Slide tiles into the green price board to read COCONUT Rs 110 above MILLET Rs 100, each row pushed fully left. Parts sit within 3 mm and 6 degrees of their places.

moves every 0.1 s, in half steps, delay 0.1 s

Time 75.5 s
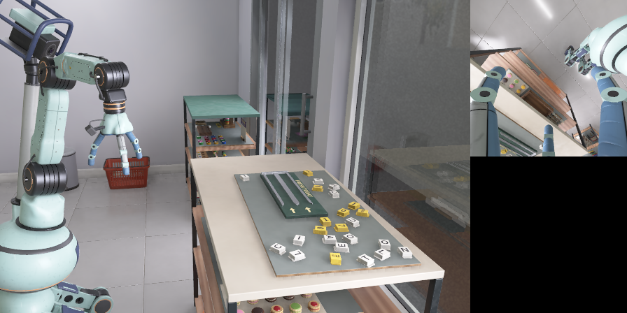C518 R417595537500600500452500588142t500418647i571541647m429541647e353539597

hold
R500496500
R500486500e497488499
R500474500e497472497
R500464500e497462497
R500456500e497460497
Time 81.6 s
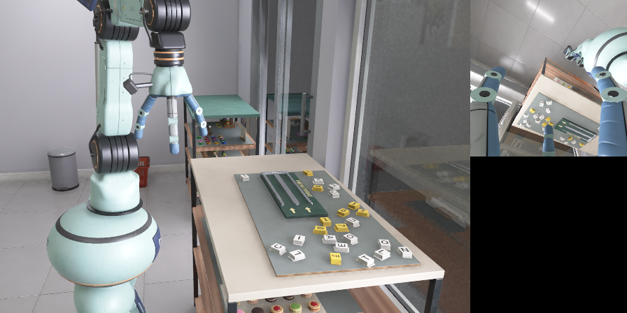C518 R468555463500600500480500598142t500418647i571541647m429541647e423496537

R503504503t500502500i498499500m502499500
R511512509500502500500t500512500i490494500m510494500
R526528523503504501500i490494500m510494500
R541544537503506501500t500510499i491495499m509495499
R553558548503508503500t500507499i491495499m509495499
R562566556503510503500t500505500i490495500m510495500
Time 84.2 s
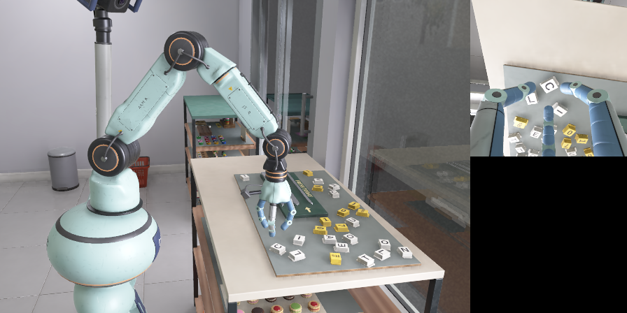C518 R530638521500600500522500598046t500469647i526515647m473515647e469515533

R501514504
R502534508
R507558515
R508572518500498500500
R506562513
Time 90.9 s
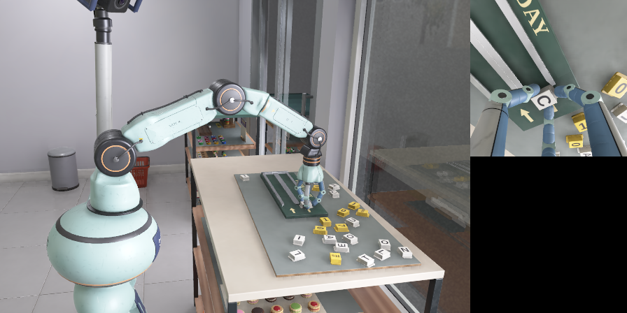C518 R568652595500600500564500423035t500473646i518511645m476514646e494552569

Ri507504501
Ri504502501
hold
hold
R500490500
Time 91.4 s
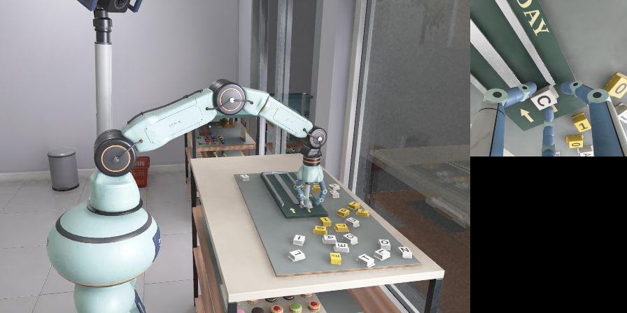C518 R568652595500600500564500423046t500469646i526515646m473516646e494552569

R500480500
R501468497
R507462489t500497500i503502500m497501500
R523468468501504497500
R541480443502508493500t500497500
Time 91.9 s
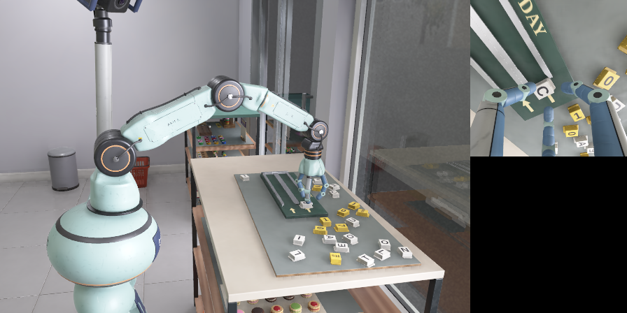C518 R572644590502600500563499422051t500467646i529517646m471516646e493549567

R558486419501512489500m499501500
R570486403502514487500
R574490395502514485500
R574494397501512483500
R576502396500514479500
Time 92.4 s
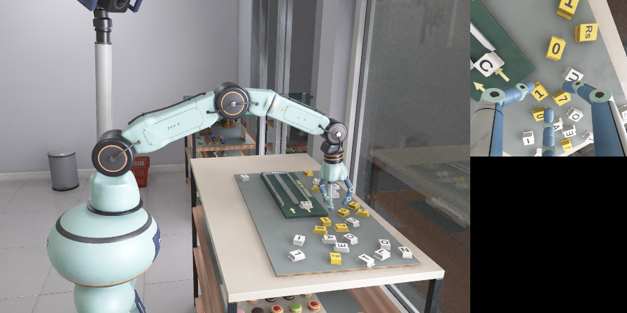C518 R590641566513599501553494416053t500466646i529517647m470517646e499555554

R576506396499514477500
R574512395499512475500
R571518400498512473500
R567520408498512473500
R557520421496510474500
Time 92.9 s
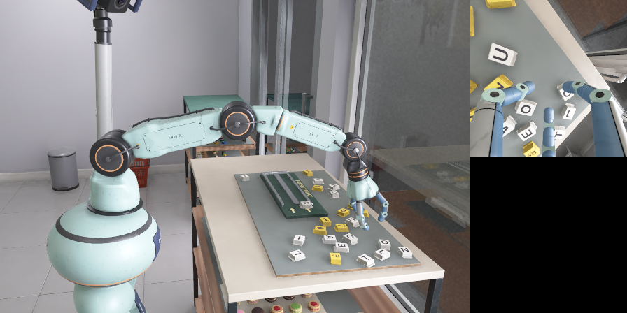C518 R610644539535594498540483410053t500466646i529517647m470517646e503567541

R538514448496506480500
R519506475498502488500
R508502491
hold
hold
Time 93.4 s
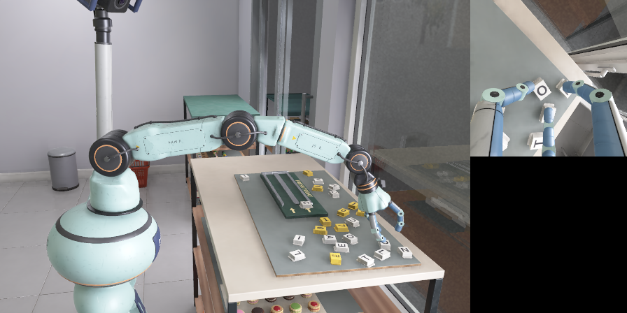C518 R616646531543590496536478409053t500466646i529517647m470517646e504571537

hold
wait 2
R508514500500502500500
R514528498
R512534498500502500500
R508528498t500505500i495497500m505497500
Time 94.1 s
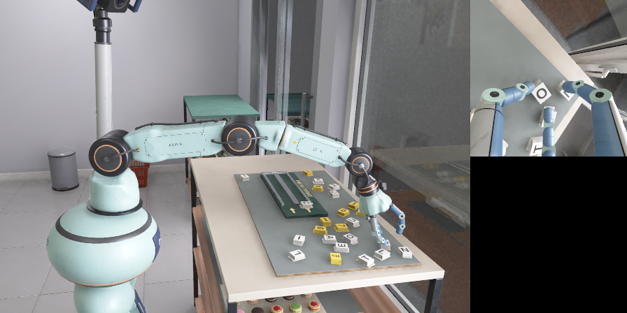C518 R618651531543590495535478409053t500466646i529517647m470517646e505579537

R504520499t500511500i490494500m510494500
R502510499t500511500i490494500m510494500
R502504499t500511500i490494500m510494500
Rt500498500i489494500m499500500
Rt500503499i499499499m503496498
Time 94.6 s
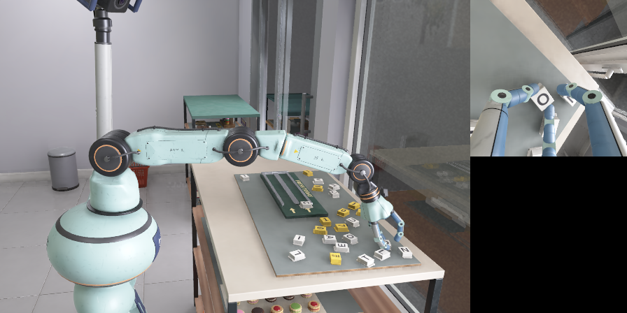C518 R619653530543590495535478409033t500475648i518510647m478516648e506583537

Rt500506497i498499497m507492496
Rm507493497
hold
R500498500
R500490500m505492497
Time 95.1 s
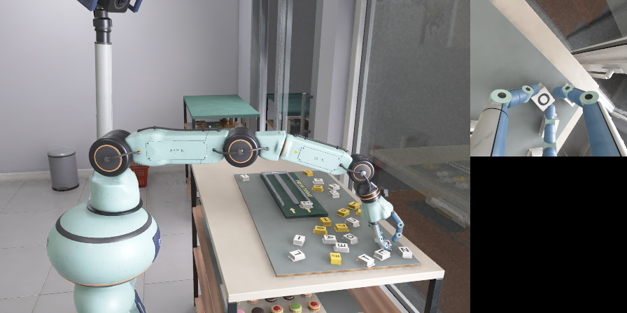C518 R619654530543590495535478409030t500474647i514508644m479516647e506583537

R499478503
R497466503501498502500
R486466515498486507500
R469478535497466516500
R452486559496446522500
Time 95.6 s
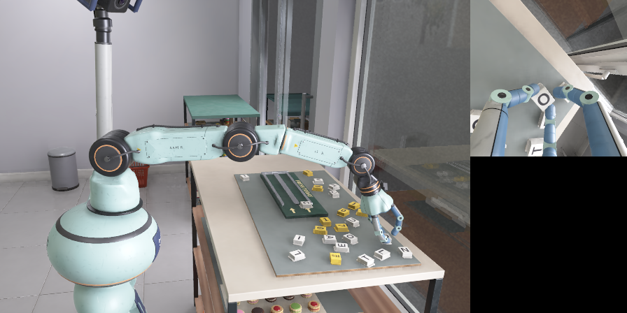C518 R616647533540591497543479412030t500474647i514508644m479515647e505576538

R434488577498428526500
R423488587499418523500
R417492595503412518500
R415494596508410512500
R418496593512410505500
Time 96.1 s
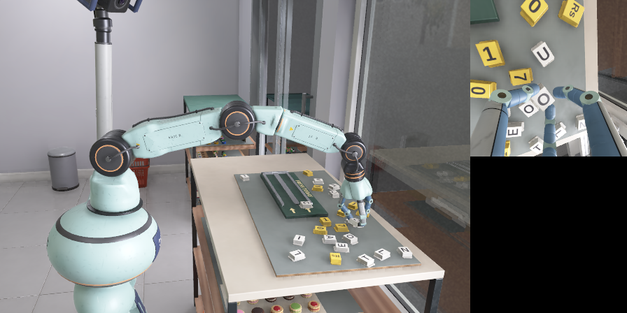C518 R596645556517597517593490464030t500474647i514508644m479515647e501559544

R418498593515410500500
R417502595518412497500m504491497
R420502592521416493500
R430502579520428491500
R447504559518446490500
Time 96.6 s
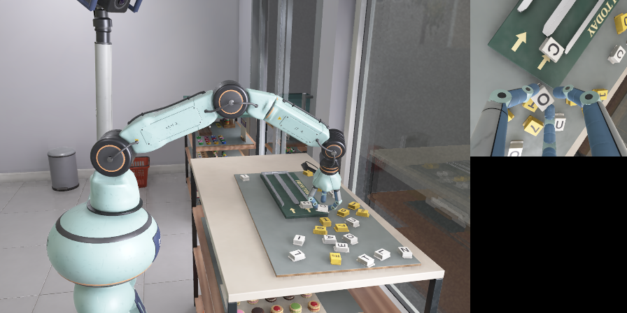C518 R572644583497592539587484546030t500474647i514508644m478515647e496548550

R468502537513468494500
R486500517506486498500
R497502505502494499500
R500502500
hold
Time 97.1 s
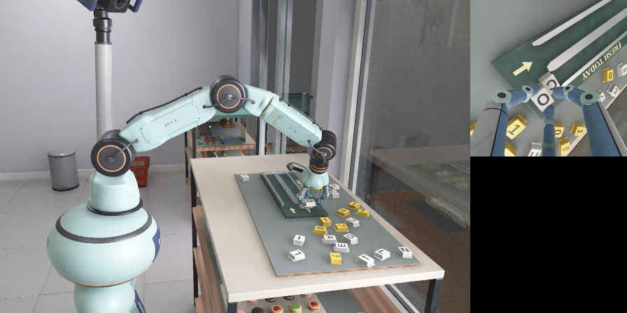C518 R567645588493590543578478558030t500474647i514508644m478515647e495547552

hold
R502504499
R501512497
R501520497
R500522500
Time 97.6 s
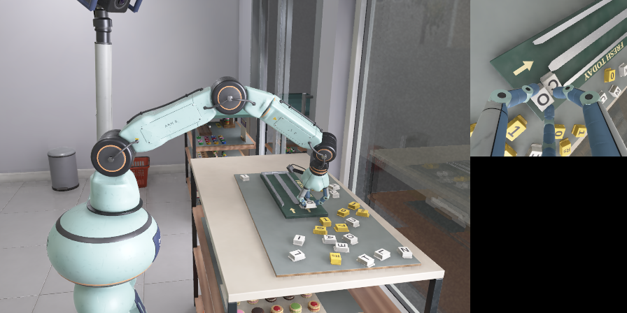C518 R568648588493590543578478558030t500474647i514508644m478515647e496549552

R499518504
R498512513
R495506525
R494502533
R496502533
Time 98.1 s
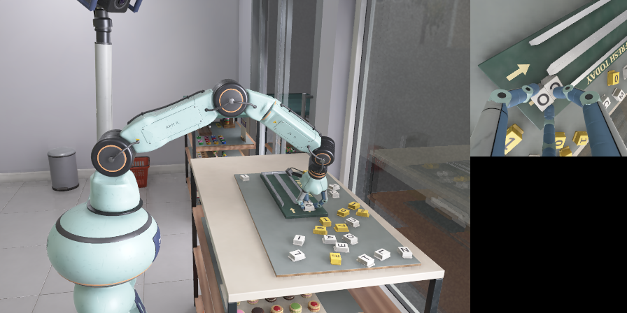C518 R566650594493590543578478558030t500474647i514508644m478515647e496550554

R496502526t500505498m504494498
R497502516t500501500m501498500
Rt500499500i501501500m499500500
R501502502t500497500i503502500m497501500
Rt500495500i505503500m495502500
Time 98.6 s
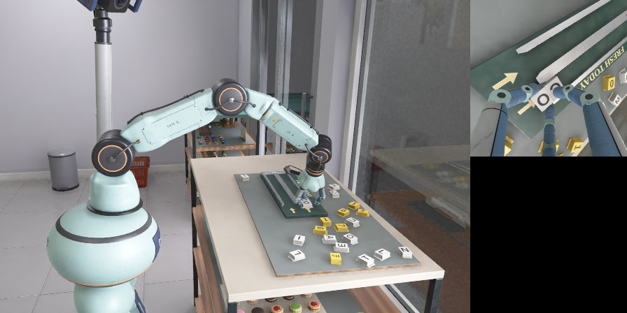C518 R566650597493590543578478558033t500473647i515509644m477516647e496550556

Rt500491500i512507502m491503500
Rt500494500i511506502m490503500
Rt500497500i509505502m490503500
Rm491502501
Rt500501500i503501501m492501501
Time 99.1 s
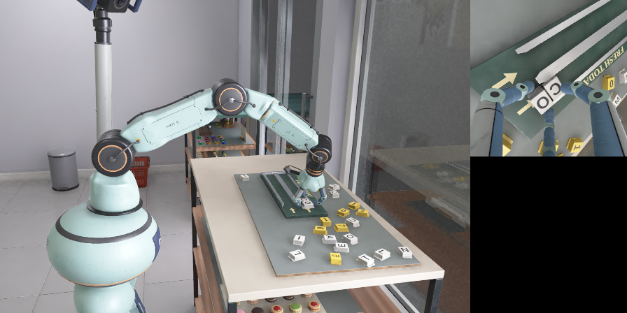C518 R566650597493590543578478558052t500465647i528516646m471519645e496550556

hold
Rm493500502
Ri501501500
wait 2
R501502497
Rt500507500i495497500m500497502
R501502496t500513500i489494500m508494501
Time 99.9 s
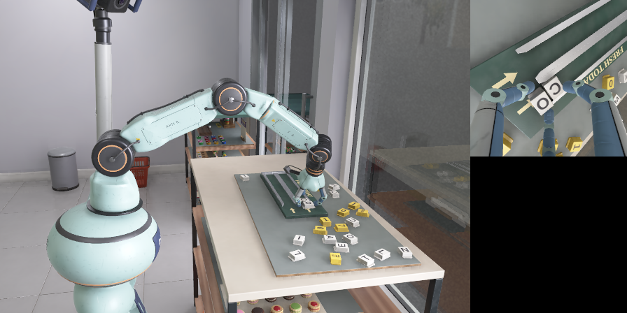C518 R566650596494590543578477558054t500466647i530517647m469519646e496550556

R501500496t500513500i489494500m510494500
Rt500513500i489494500m511493500
Rt500500499i489493499m500499499
Rt500504497i498498498m504495497
Rt500506497i498499498m507492496
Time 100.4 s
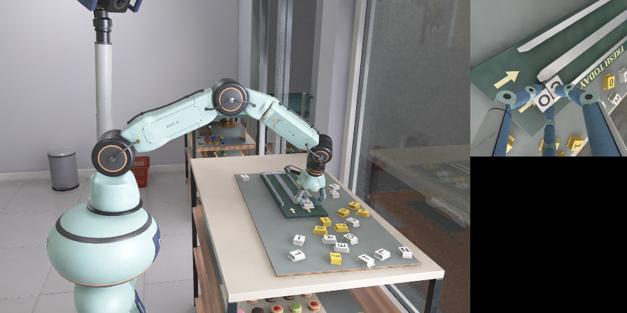C518 R566650596493590543578478558031t500477647i514508646m474517647e496550556

R499500498m507493497
R497500499t500506498i500500499
R494500500t500504498m505495498
R494500502t500501499m502498499
R495500506t500499500i501501501m499500500
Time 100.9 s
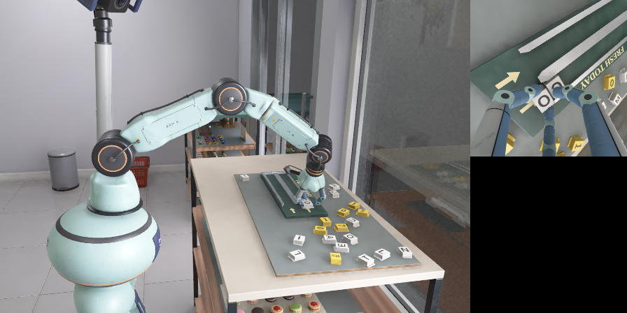C518 R565650596493590543578478558030t500478647i514508644m475517647e496549556

R497498505t500497500i503502501m497501500
R501496502t500495500i505503501m495502500
Rt500488499i513507501m490504499
Rt500491500i512507501m494502500
Ri509505501m500499500
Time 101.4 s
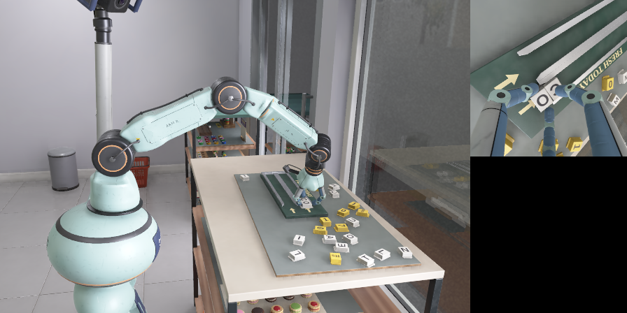C518 R565649596493590543578478558048t500468647i522513646m468520647e496549556

Rt500499500i505503501m504497500
R500498500
R500490500
R500480500
R500468500500498500500
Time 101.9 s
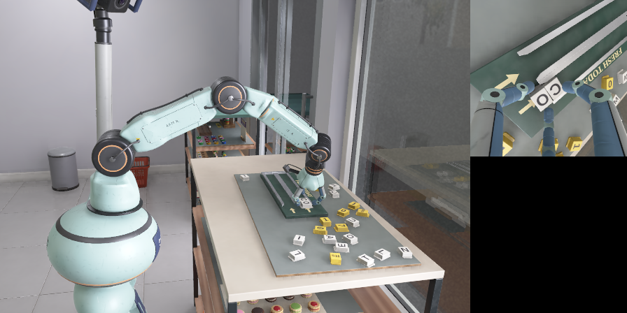C518 R565648596493590543578478558053t500465647i529517647m470518647e495547556

R503464501497494497500t500497500i503502500m497501500
R509472510494480489500
R517480520491462480500
R527488527487446471500
R533488532484432463500
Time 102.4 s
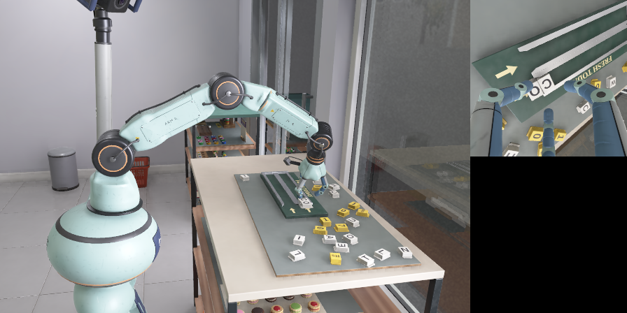C518 R568640599495593537561473574059t500463647i532519647m468519647e494547560

R534490533482428464500
R534492535482424462500
R534494533480424464500
R531496532478426465500
R532502534478424465500
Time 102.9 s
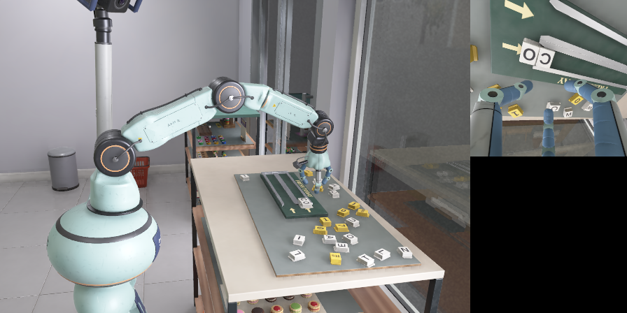C518 R577638608508597522488479597059t500463647i532519647m467519647e494551569

R534504533479422467500
R534508533475422466500
R534508533475422466500
R534512533473424467500
R533518532471424467500
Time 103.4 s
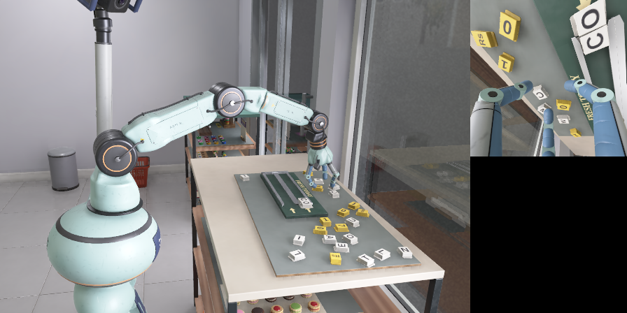C518 R587640617527596512423513563059t500463647i532519647m467519647e493557576

R534520533468422466500
R531520532468426466500
R528518529471434469500
R524518524475444472500
R517512514483464480500
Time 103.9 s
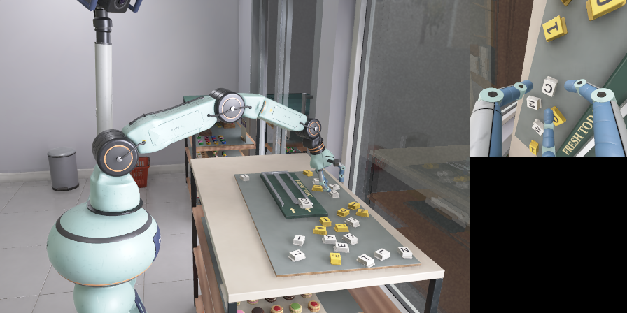C518 R596645625547588511412548495059t500463647i532519647m467519647e493562581

R509506508491482490500
R503502501497494497500
hold
R500500500
hold
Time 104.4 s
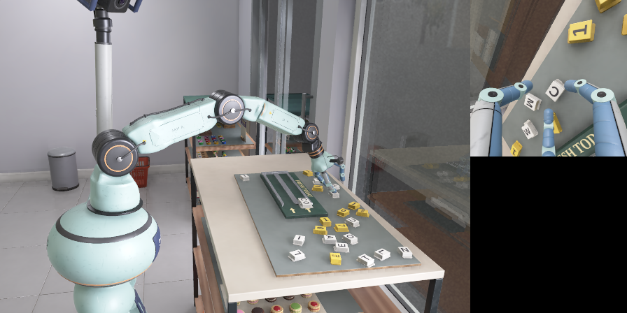C518 R598646627551585512417553480059t500463647i532519647m467519647e493563582

hold
R503508501
R508516504
R514528506
R518536509
R513534507
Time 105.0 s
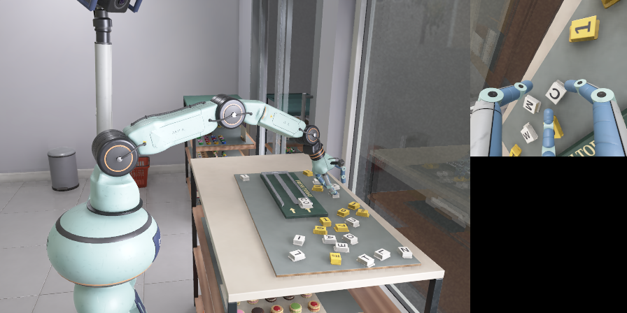C518 R600651628551585512417553480059t500463647i532519647m467519647e495571583

R508522504
R503510501
R503512501500498500500
Rm500501500
hold
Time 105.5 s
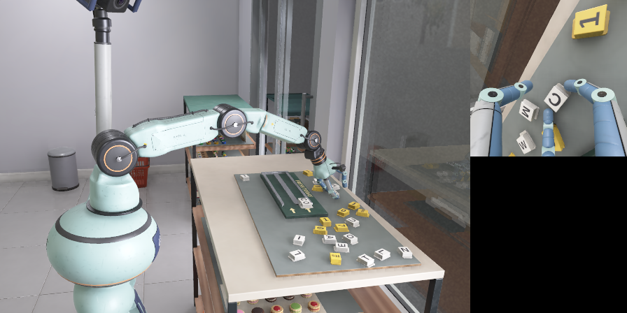C518 R601654629551585513417553480059t500463647i532518646m468518646e495575583

Rm500502501
Ri501502501
hold
R503506501m499503501
R502502499t500506500i495499501m505499501
R502500499t500512500i490495500m510495500
R502500499t500512500i489494500m511494500
Rt500512500i489494500m511493500
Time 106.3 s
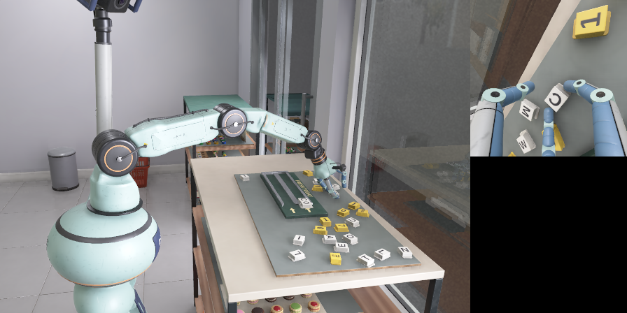C518 R601654629551585513417553480045t500471647i527516647m474515647e495574583

Rt500512500i498499500m503498500
Rt500512500i500501499m501501499
Rt500500499i493497497m508498497
Rt500498498i490496497m510496496
R500494500
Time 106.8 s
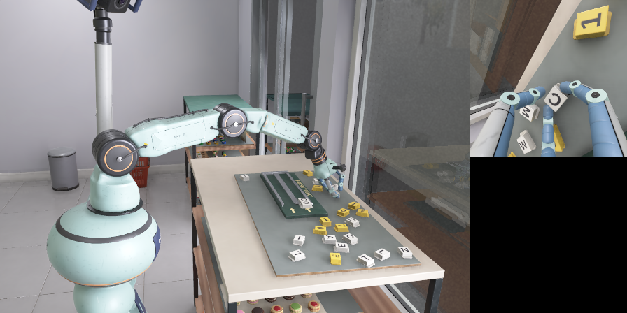C518 R601653629551585513418553480033t500483646i526513647m475512648e495574583

R500486500i490497497
R500472500
R499454498500502500500
R493454490501510504500m510498497
R483464478503522510500
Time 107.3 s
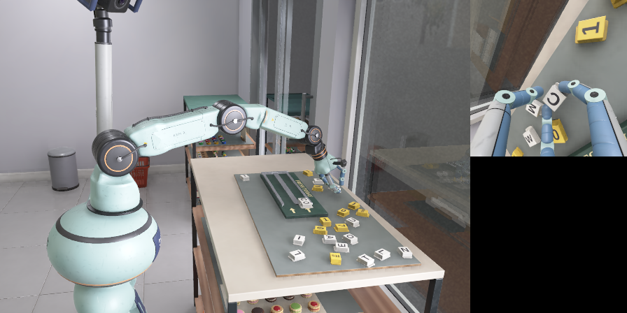C518 R601645628551585512416552483033t500482645i526512647m475511647e494568582

R469478462503540518500
R457484444503560522500
R449486432501574523500
R443492426498582520500
R442498424494586514500
